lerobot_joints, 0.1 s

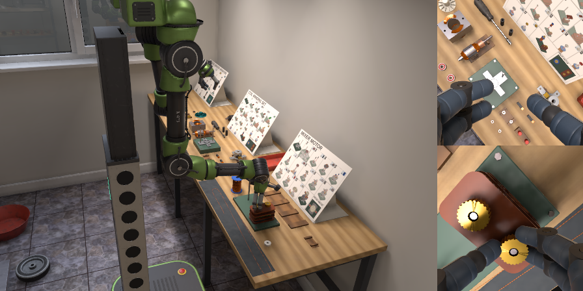R joints 1 -9 90 37 -59 114, 435 -161 93, 0 0 -100, -62 -78 0, 16, tips 0 -16 144, 12 13 146, -12 20 147. L joints 52 8 122 46 -103 98, 438 545 404, 32 28 -91, 73 -68 5, 32, tips 0 25 145, 12 -24 147, -12 -24 147. Torso joints 819. Base. Camera -197 -1322 1074, 31 83 -47, 94 -34 3
{"right_j1.pos": 1.3, "right_j2.pos": -9.4, "right_j3.pos": 90.3, "right_j4.pos": 36.9, "right_j5.pos": -59.2, "right_j6.pos": 114.1, "right_grip.pos": 12, "right_thumb_x.pos": 0.0, "right_thumb_y.pos": -16.1, "right_thumb_z.pos": 143.9, "right_index_x.pos": 11.5, "right_index_y.pos": 13.5, "right_index_z.pos": 145.6, "right_middle_x.pos": -11.5, "right_middle_y.pos": 19.5, "right_middle_z.pos": 146.8, "left_j1.pos": 51.9, "left_j2.pos": 7.9, "left_j3.pos": 122.4, "left_j4.pos": 45.8, "left_j5.pos": -102.9, "left_j6.pos": 98.3, "left_grip.pos": 25, "left_thumb_x.pos": 0.0, "left_thumb_y.pos": 24.6, "left_thumb_z.pos": 145.4, "left_index_x.pos": 11.5, "left_index_y.pos": -23.7, "left_index_z.pos": 146.5, "left_middle_x.pos": -11.5, "left_middle_y.pos": -24.3, "left_middle_z.pos": 146.9, "t1.pos": 819.2, "forward.pos": 0.0, "left.pos": 0.0, "turn_left.pos": 0.0}

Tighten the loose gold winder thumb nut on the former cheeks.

{"right_j1.pos": 1.5, "right_j2.pos": -9.2, "right_j3.pos": 90.0, "right_j4.pos": 37.6, "right_j5.pos": -60.9, "right_j6.pos": 111.5, "right_grip.pos": 0, "right_thumb_x.pos": 0.0, "right_thumb_y.pos": 0.1, "right_thumb_z.pos": 137.2, "right_index_x.pos": 11.5, "right_index_y.pos": 3.6, "right_index_z.pos": 141.2, "right_middle_x.pos": -11.5, "right_middle_y.pos": 0.2, "right_middle_z.pos": 139.2, "left_j1.pos": 51.9, "left_j2.pos": 8.0, "left_j3.pos": 122.3, "left_j4.pos": 45.8, "left_j5.pos": -102.9, "left_j6.pos": 98.2, "left_grip.pos": 25, "left_thumb_x.pos": 0.0, "left_thumb_y.pos": 24.0, "left_thumb_z.pos": 145.4, "left_index_x.pos": 11.5, "left_index_y.pos": -23.8, "left_index_z.pos": 146.4, "left_middle_x.pos": -11.5, "left_middle_y.pos": -24.3, "left_middle_z.pos": 147.0, "t1.pos": 819.3, "forward.pos": 0.0, "left.pos": 0.0, "turn_left.pos": 0.0}
